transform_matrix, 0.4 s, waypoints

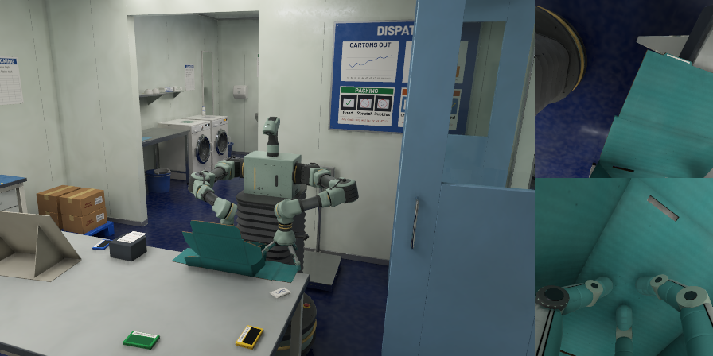R 576 -14 818, 0 0 -100, -100 -5 0, 29, tips 0 -22 147, 19 11 147, -19 11 147. L 477 211 818, 0 0 -100, 65 76 0, 142, tips 0 109 127, 95 -55 129, -95 -54 129. Base. Camera 1994 648 1619, -91 -31 -26, -33 94 1
right matrix: 0.051 -0.999 0.000 0.576 -0.999 -0.051 0.001 -0.014 -0.001 0.000 -1.000 0.818; gripper: 0.029; thumb: 0.000 -0.022 0.147; index: 0.019 0.011 0.147; middle: -0.019 0.011 0.147
left matrix: -0.758 0.652 -0.003 0.477 0.652 0.758 -0.002 0.211 0.001 -0.003 -1.000 0.818; gripper: 0.142; thumb: 0.000 0.109 0.127; index: 0.095 -0.055 0.129; middle: -0.095 -0.054 0.129
base: 0.000 0.000 0.000

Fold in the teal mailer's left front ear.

right matrix: 0.052 -0.999 -0.005 0.574 -0.999 -0.052 -0.003 -0.015 0.003 0.006 -1.000 0.806; gripper: 0.034; thumb: 0.000 -0.023 0.147; index: 0.022 0.018 0.149; middle: -0.020 0.014 0.149
left matrix: -0.751 0.660 -0.004 0.479 0.660 0.751 0.000 0.270 0.003 -0.003 -1.000 0.820; middle: -0.097 -0.056 0.127
